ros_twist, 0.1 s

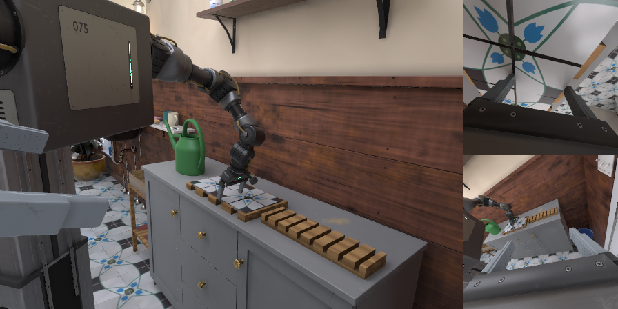R 344 -348 435, 35 87 -34, 86 -44 -26, 110. L 226 599 45, -29 27 -92, -61 -79 -4, 99. Base. Camera 536 -524 505, -26 94 -24, 96 27 2

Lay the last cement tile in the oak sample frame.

right_twist: {linear: {x: 0.000, y: 0.000, z: 0.000}, angular: {x: 0.00, y: 0.00, z: 0.00}}
right_gripper: {position: 0.110}
left_twist: {linear: {x: 0.000, y: 0.000, z: 0.000}, angular: {x: 0.00, y: 0.00, z: 0.00}}
left_gripper: {position: 0.089}
cmd_vel: {linear: {x: 0.000, y: 0.000}, angular: {z: 0.00}}
